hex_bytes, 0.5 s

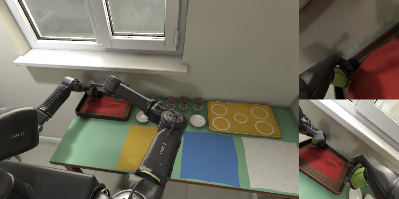R -198 672 679, -10 99 6, 9 -5 99, 23, tips 15 28 124, 23 66 125, 6 66 125, -10 40 66, -21 39 59. L -384 792 815, 6 100 -1, -24 1 -97, 7, tips 15 -35 124, 23 -58 126, 6 -56 124, -10 -41 61, -21 -40 56. Base. Camera 819, -3 71 70, 100 5 0

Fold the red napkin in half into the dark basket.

800800800800800800C0680080080080080080080080080080080080080080080080280F7F0800800800C4F8007FB80C8008017FF7FE7998078028048247FA7FD811800800800
